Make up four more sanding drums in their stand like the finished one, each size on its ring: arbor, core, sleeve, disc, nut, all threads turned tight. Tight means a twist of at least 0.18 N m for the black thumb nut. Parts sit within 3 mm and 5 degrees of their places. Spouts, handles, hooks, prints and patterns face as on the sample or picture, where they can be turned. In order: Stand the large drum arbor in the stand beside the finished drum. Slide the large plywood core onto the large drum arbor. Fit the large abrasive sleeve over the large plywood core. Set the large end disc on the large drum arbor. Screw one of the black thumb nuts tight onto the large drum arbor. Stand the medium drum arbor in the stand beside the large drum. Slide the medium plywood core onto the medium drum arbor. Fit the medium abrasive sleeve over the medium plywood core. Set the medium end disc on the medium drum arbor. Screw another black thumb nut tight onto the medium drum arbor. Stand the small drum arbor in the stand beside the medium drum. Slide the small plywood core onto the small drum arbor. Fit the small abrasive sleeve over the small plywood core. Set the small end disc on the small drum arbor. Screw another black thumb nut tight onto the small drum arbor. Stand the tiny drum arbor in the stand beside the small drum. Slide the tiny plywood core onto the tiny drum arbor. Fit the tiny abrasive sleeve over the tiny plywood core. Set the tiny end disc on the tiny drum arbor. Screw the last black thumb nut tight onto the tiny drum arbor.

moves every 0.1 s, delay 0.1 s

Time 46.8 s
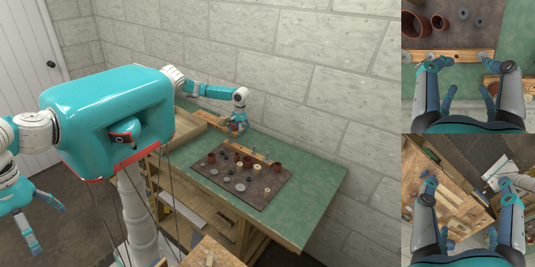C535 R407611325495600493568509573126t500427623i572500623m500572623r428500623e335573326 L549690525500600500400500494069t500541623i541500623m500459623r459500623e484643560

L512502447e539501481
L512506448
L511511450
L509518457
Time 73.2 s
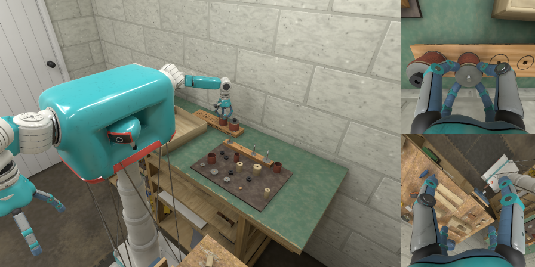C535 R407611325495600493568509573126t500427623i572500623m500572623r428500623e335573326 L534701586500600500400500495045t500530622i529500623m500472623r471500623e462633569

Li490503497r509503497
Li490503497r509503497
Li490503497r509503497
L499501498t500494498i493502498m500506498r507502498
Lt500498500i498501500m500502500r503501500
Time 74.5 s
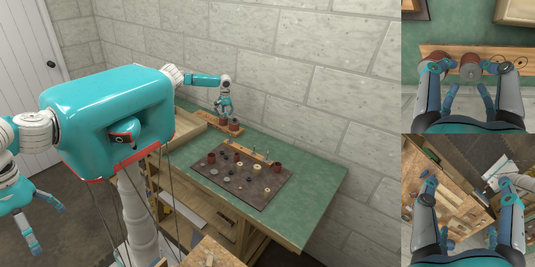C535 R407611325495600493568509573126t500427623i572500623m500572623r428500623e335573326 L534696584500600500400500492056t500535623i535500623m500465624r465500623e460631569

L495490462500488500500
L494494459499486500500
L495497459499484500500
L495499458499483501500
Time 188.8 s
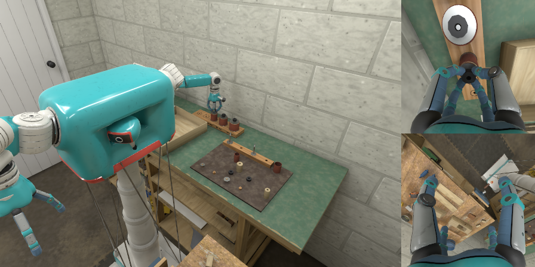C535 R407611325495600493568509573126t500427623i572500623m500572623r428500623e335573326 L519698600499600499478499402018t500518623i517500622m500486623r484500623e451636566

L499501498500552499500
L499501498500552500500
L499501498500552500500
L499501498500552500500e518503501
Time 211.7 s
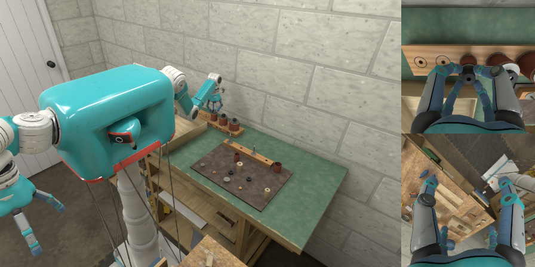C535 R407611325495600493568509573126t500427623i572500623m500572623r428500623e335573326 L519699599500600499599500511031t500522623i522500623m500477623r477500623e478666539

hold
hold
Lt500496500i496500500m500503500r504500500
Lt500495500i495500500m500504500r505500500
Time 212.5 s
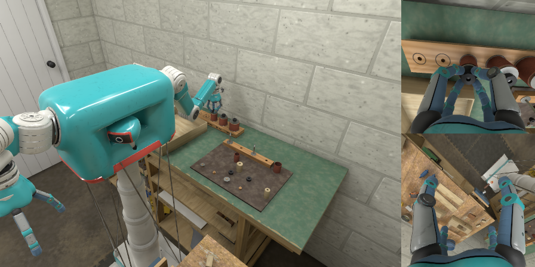C535 R407611325495600493568509573126t500427623i572500623m500572623r428500623e335573326 L519699599500600499599500514022t500516623i517500623m500481623r480500623e479667539

L499500498500501499500t500501500i495500500m500499500
L499500498500505499500t500496498i497500498m500505498r503500499
L499500499500514500500t500492497i492500495m500511496r509500496
L499500498501525500500t500492497
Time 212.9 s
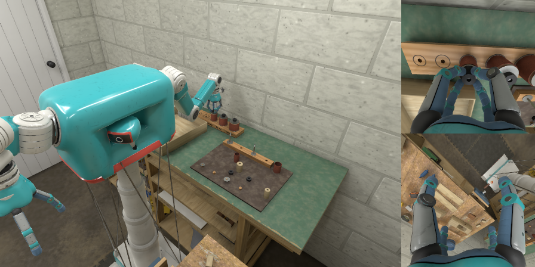C535 R407611325495600493568509573126t500427623i572500623m500572623r428500623e335573326 L519699599501600499600500508022t500516623i514500623m500481623r479500623e479667539

L499500498501537500500i491500495m500511495r510500496
L498500498500546500500t500492496i490500495m500512495
L498500498500550500500r510500496
L498500498501551500500t500491496i489500495m500512495r511500496
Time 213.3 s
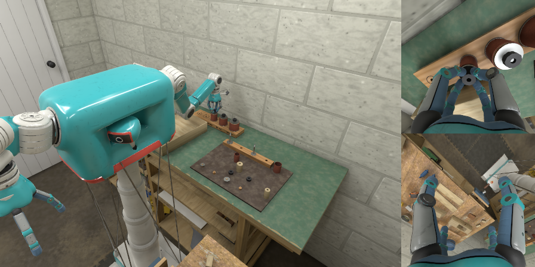C535 R407611325495600493568509573126t500427623i572500623m500572623r428500623e335573326 L519699599500600499587500451020t500515623i514500622m500482623r480500622e473665543

L497500499501552500500t500490495i488500494m500514494r512500495
L497500499500551500500t500489495i487500493m500515493r514500494
L497500499500551500500
L497500500501552500500
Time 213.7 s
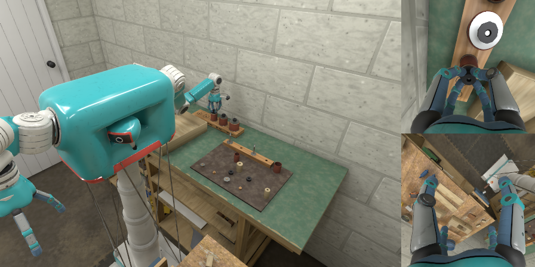C535 R407611325495600493568509573126t500427623i572500623m500572623r428500623e335573326 L520699599500600499527499404019t500515623i514500622m500482623r481500622e465661548

L497500500501552500500t500489494
L498500500501551500500
L498500501501551500500
L498500501501552500500
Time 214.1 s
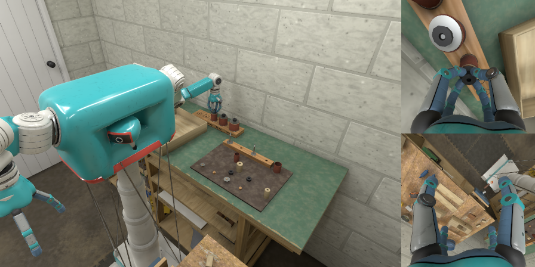C535 R407611325495600493568509573126t500427623i572500623m500572623r428500623e335573326 L519699598500600500451499413019t500515623i514500622m500482623r481500622e459655554

L498501501501552500500
L499501501501552500500
L499500501501552500500
L499500501500551500500
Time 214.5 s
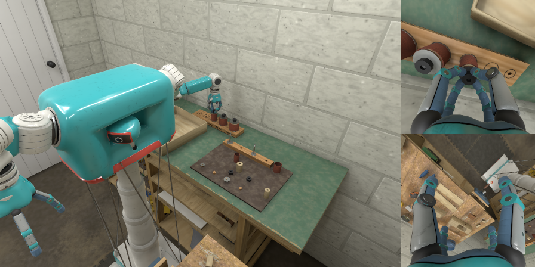C535 R407611325495600493568509573126t500427623i572500623m500572623r428500623e335573326 L519699598499600500404499474019t500515623i514500622m500482623r481500622e454648559

L500501501500552499500
L500501501501552499500
L500501500501552499500i487500494m501515493r512500495
L501501500501552500500m501516493
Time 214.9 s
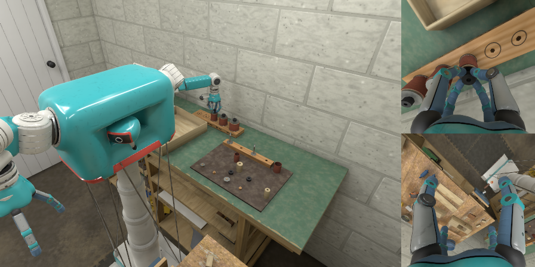C535 R407611325495600493568509573126t500427623i572500623m500572623r428500623e335573326 L519699599499600500413499549019t500514623i514500622m500482623r481500622e452641564

L501501500501552500500m501516493
L501501499500552499500m501516492
L501501499500552499500m501516492r513500494
L501501499501552499500m501516492e517496504
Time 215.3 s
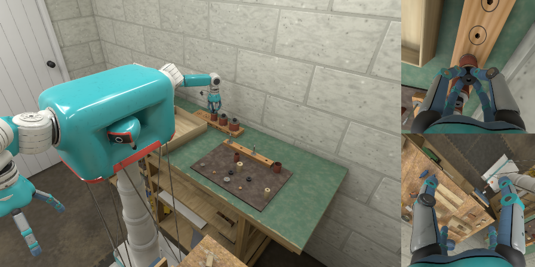C535 R407611325495600493568509573126t500427623i572500623m500572623r428500623e335573326 L519699599500600500473500596019t500514623i514500623m500482623r481500623e451634567

L501501498501552499500m501516492
L501501497500552500500m502516492
L500501498500552500500m502516492
L500501498500548499500m502516492
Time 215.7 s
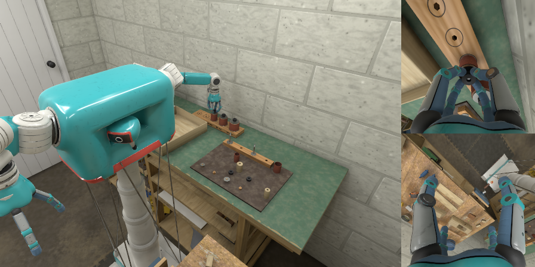C535 R407611325495600493568509573126t500427623i572500623m500572623r428500623e335573326 L519699599500600500549500587019t500515623i514500623m500482623r481500623e451629569

L500501497500530499500m502516492
L500501497500511500500m502516492
Li488500494m502516492
Lm502516492
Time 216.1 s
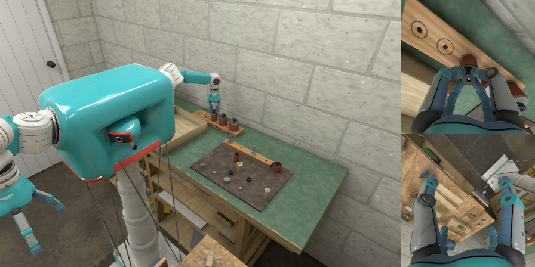C535 R407611325495600493568509573126t500427623i572500623m500572623r428500623e335573326 L519699600500600500577500564019t500514623i514500623m500482623r481500623e451626570

Lt500491496i491500496m502512494r510500496
L499501497500497500500t500497499i497500499m501504499r503500499
L499501497500495500500t500501500i501500500m500499500r499500500
L499501497500496499500t500502500i502500500m500498500r498500500
L499501497500496499500t500503500i503500500m500497500r497500500
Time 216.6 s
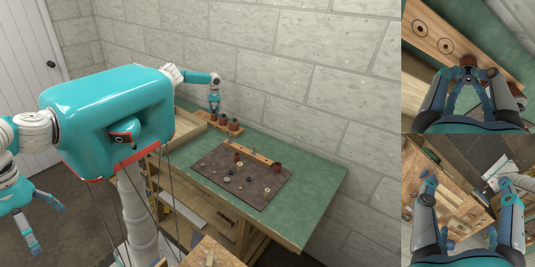C535 R407611325495600493568509573126t500427623i572500623m500572623r428500623e335573326 L519699600500600500575500566021t500516623i515500623m500481623r480500623e451626570

L499501498500489500500t500504500i503500500m500496500r496500500
L499500498500479500500i503500500m500498500r498500500
L499500498500466500500r501500500
L499500498500454500500t500502500i503500500
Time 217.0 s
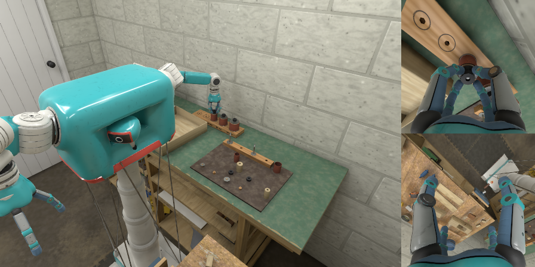C535 R407611325495600493568509573126t500427623i572500623m500572623r428500623e335573326 L519699599501600500566500575028t500519623i518500623m500478623r477500623e451628570

L499500498499449500500i503500500e518519495
L499500498499448500500
L498501498500448500500t500501500
L499500498500448500500
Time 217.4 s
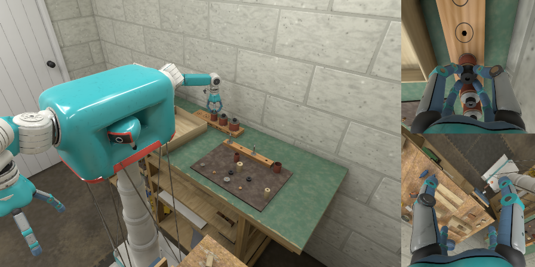C535 R407611325495600493568509573126t500427623i572500623m500572623r428500623e335573326 L519699599500600500494500600030t500521623i521500623m500478623r478500623e451633568

L499500498499448500500r499500500
L499500499499448500500
L499501498500448500500
L498500498500448500500e521518493
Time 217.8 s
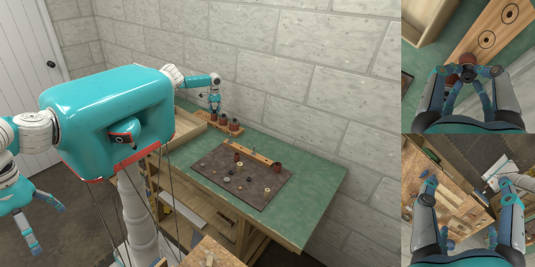C535 R407611325495600493568509573126t500427623i572500623m500572623r428500623e335573326 L519699599500600500425500566031t500522623i522500623m500478623r478500623e451638565

L499500498500448500500
L499500498499448500500
L499500498499448500500
L499500499500448500500
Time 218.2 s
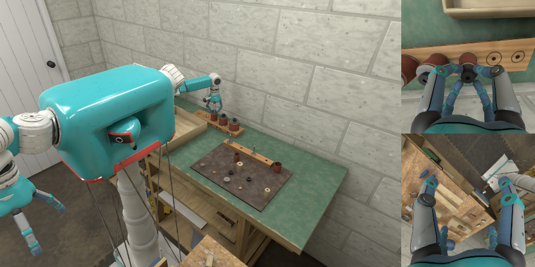C535 R407611325495600493568509573126t500427623i572500623m500572623r428500623e335573326 L519699599500600500400500503031t500522623i522500623m500478623r478500623e453645562

L499500499500448500500
L499500498500448500500
L499500498500448500500
L499500498500448499500
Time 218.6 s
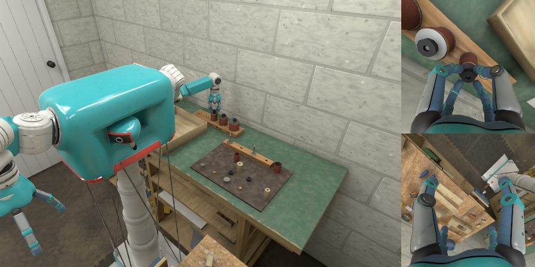C535 R407611325495600493568509573126t500427623i572500623m500572623r428500623e335573326 L519699599499600500434500425031t500522623i522500623m500478623r478500623e456651557

L500500498499448499500
L499500498499449500500e530511491
L499500499500448500500
L500500498500448500500
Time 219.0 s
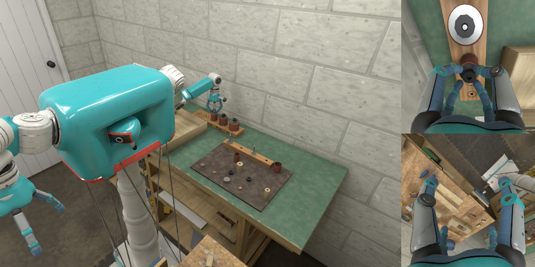C535 R407611325495600493568509573126t500427623i572500623m500572623r428500623e335573326 L519699599500600499507499400031t500522623i522500623m500478623r478500623e462658552

L499499498500449500500
L499500499500449500500
L499500499500449499500
L499500498500448499500
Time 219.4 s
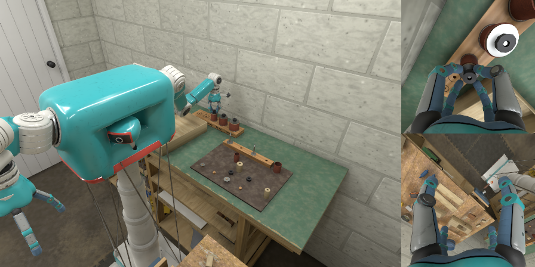C535 R407611325495600493568509573126t500427623i572500623m500572623r428500623e335573326 L519699599500600500576500435031t500522623i522500623m500478623r478500623e469663546

L499500498499448500500
L499499499499452500500
L499499499500470500500
L499500499501490500500
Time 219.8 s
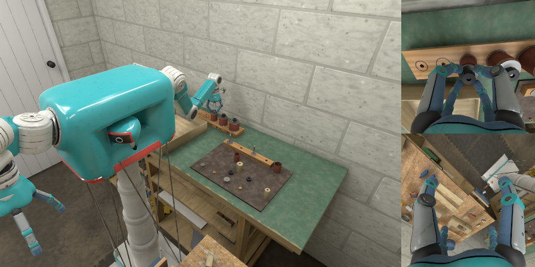C535 R407611325495600493568509573126t500427623i572500623m500572623r428500623e335573326 L519699599500600499600500506031t500522623i522500623m500478623r478500623e478667540

hold
hold
Lt500495500i496500500m500504500r503500500
L499501498i495500500m500505500r504500500
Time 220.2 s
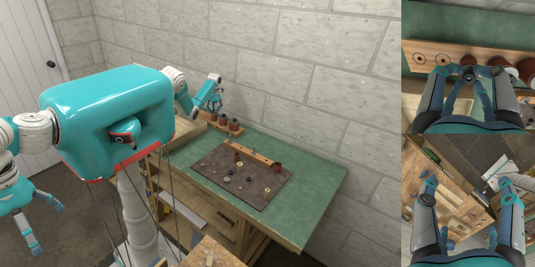C535 R407611325495600493568509573126t500427623i572500623m500572623r428500623e335573326 L519699599500600500599500515031t500522623i522500623m500478623r478500623e479667539

Lt500495500i495500500m500505500r504500500
Lt500495500i495500500m500505500r499500500
L499500499t500495500i495500500m500501500r499500500
Lt500499500i495500500
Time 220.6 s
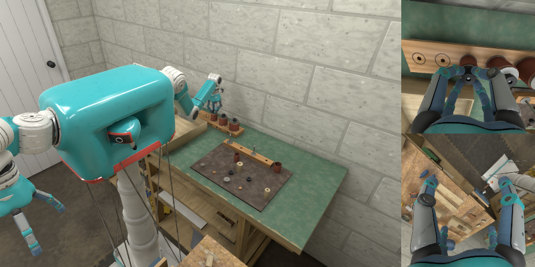C535 R407611325495600493568509573126t500427623i572500623m500572623r428500623e335573326 L519699599500600500599500515022t500516624i516500623m500481624r479500623e479667539

L499501499500502500500t500500499i494500500m500500499
L498502499500506500500t500493496i492500496m500511495r508500497
L499502498500514500500t500483492i481500488m500523488r521500490
L499502498500524500500t500479488i476500482m500528483r526500485
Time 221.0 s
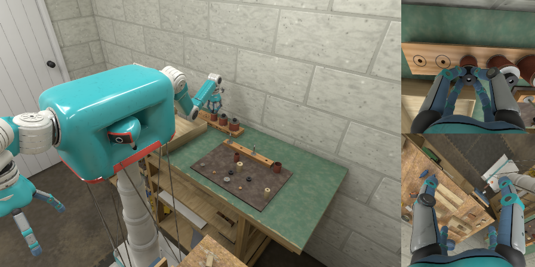C535 R407611325495600493568509573126t500427623i572500623m500572623r428500623e335573326 L519700599500600500599500511021t500516623i513500624m500481623r479500623e479667539

L499501498500538500500i475500482m500529482r526500484
L498501498500549500500t500478486i472500480m500531480r529500482e488485521
L498501498500552500500t500477485i471500478m500532478r530500481
L498501499500554500500t500475483i469500475m500535475r532500478
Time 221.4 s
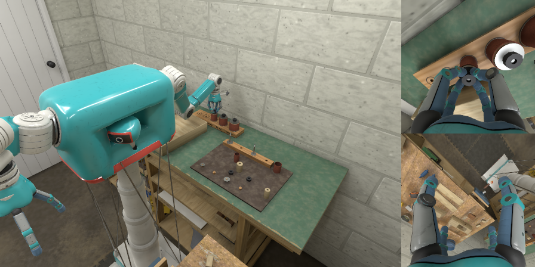C535 R407611325495600493568509573126t500427623i572500623m500572623r428500623e335573326 L519700599500600500586500449018t500514623i512500622m500483623r481500622e472665543

L498501499500553500500
L497501499501553500500
L497501499501554500500
L497501500501554500500
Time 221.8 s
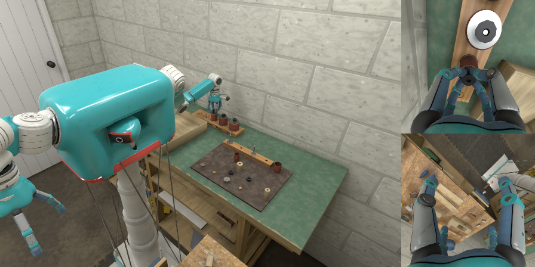C535 R407611325495600493568509573126t500427623i572500623m500572623r428500623e335573326 L520700599500600500522500403017t500514623i512500622m500483623r481500622e464660549

L498502501501553500500
L498502501501553500500
L498502501501553500500
L498502501501554500500
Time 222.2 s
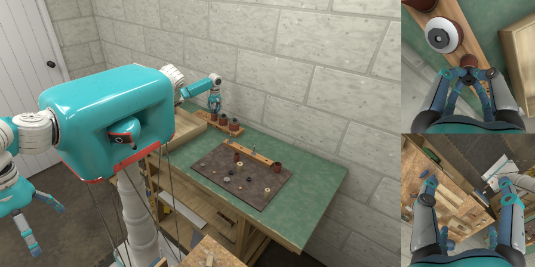C535 R407611325495600493568509573126t500427623i572500623m500572623r428500623e335573326 L519700598500600500453500412017t500514623i512500622m500483623r481500622e458654555

L499502501501554500500
L499502501501554500500
L499502501501553500500
L500502501501554500500
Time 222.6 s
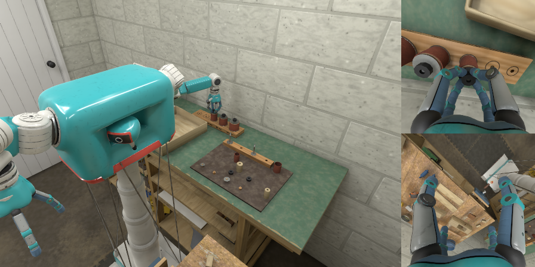C535 R407611325495600493568509573126t500427623i572500623m500572623r428500623e335573326 L519700598499600500401499483017t500514623i512500622m500483623r481500622e454646560

L501502501501554499500
L501502501500554499500
L501502500501553500500
L501502500501554499500e516492507
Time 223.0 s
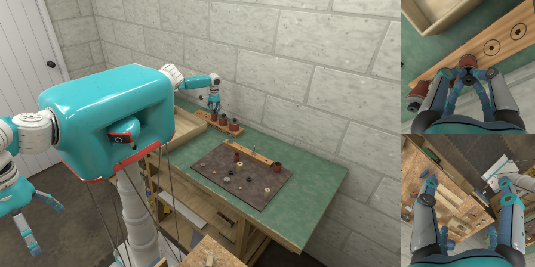C535 R407611325495600493568509573126t500427623i572500623m500572623r428500623e335573326 L518700599499600500420500560017t500514623i512500622m500483623r481500622e451639565

L501502499500555499500
L502502499501554499500
L502502499501555499500
L502502498500551499500
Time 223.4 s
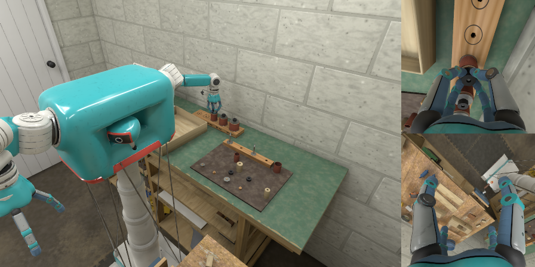C535 R407611325495600493568509573126t500427623i572500623m500572623r428500623e335573326 L518700599500600500488500599017t500514623i512500622m500483623r481500622e450633568

L502502498500532500500
hold
L502502497500503499500
hold
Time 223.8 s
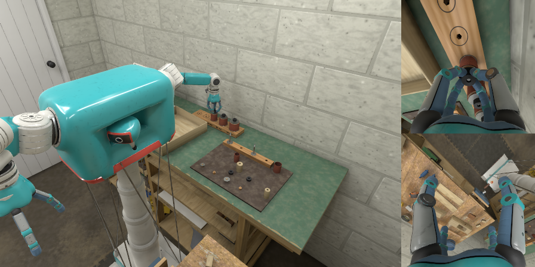C535 R407611325495600493568509573126t500427623i572500623m500572623r428500623e335573326 L518700600500600500525500597017t500514623i512500622m500483623r481500622e451630569

hold
L501501497500497500500t500481489i475500483m500528483r525500485
L501500497500494500500t500493497i491500495m500510496r509500496
L502500497t500501500i501500500m500499500r499500500
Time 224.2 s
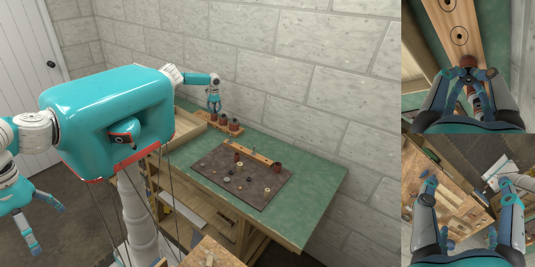C535 R407611325495600493568509573126t500427623i572500623m500572623r428500623e335573326 L518700600500600500523500597018t500514623i513500622m500483623r481500622e451630569

L501500497500498499500t500502500i502500500m500498500r498500500
L501500497t500503500i502500500m500497500r497500500
Lt500503500i503500500m500497500r496500500
Lt500503499i502500499r498500500
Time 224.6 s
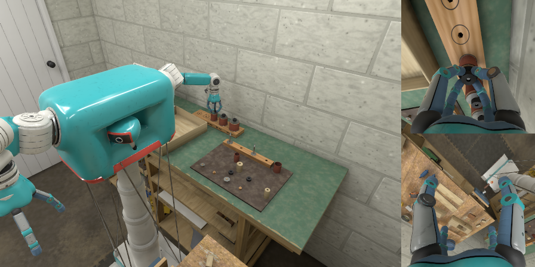C535 R407611325495600493568509573126t500427623i572500623m500572623r428500623e335573326 L519699599500600500520500598024t500517623i516500623m500480623r479500622e450630569

L500500498m500499500r501500500
Lt500501500r504500500
hold
Lt500496501i501500501m500506500r503500501
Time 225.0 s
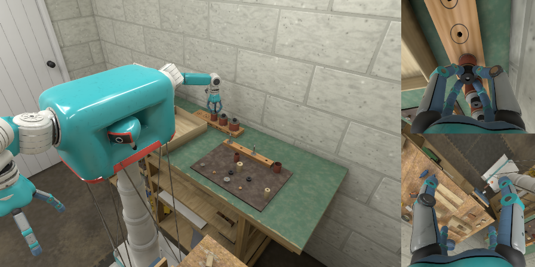C535 R407611325495600493568509573126t500427623i572500623m500572623r428500623e335573326 L519699599500600500520500598028t500520623i519500622m500478623r479500622e451630569

Lt500495500r503500501
L499499498t500495500m500506500r504500501
Lt500499499m500501499r505500500
Lr506500500
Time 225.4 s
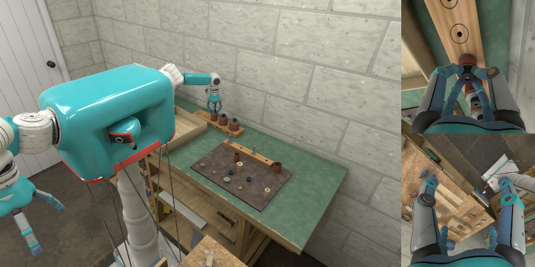C535 R407611325495600493568509573126t500427623i572500623m500572623r428500623e335573326 L519699599500600500520500598022t500517624i520500623m500481624r482500624e451630569

Lt500496499i497500499m500506498r503500499
Lt500492498i491500497m500511496r508500496
Lt500491497i489500496m500513495r509500495
L498500498500497500500t500492496
L498500498500490500500i491500496r509500495
L498500498500488500500
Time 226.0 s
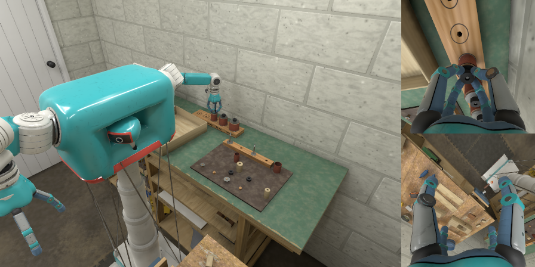C535 R407611325495600493568509573126t500427623i572500623m500572623r428500623e335573326 L519699599501600500518500598020t500516624i518500623m500482624r484500623e451630569

hold
hold
hold
Lt500496498i496500498m500506498r505500498
L499499498t500500501i499500500m500501500r501500500
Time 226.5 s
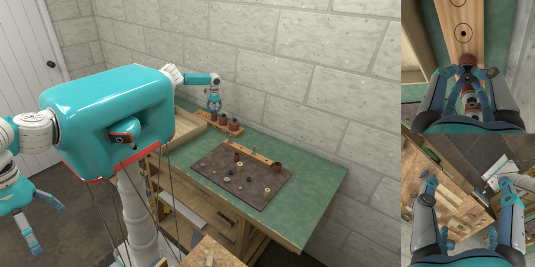C535 R407611325495600493568509573126t500427623i572500623m500572623r428500623e335573326 L519699599500600500507500600020t500516623i518500623m500482624r484500623e451631569

Lt500501500i501500500m500498500r498500500
L499498498t500503500i503500500m500497500r497500500
L499489496500499500500t500504499i504500499m500496499r496500499e515503501
L501479491t500507499i507500499m500494499r493500499e514506499
L505477476500496500500i505500500r494500500e513511497
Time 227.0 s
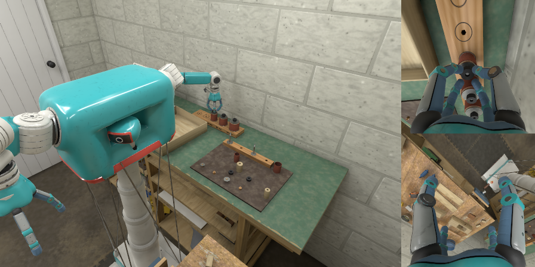C535 R407611325495600493568509573126t500427623i572500623m500572623r428500623e335573326 L520697599501600500507500600026t500519624i521500623m500480624r481500623e450630569

L510480461500492500500i502500501m500497500e515511498
L513486452500488501500e518511498
L515491449500486500500e522513497
L516495448499486500500e525517495
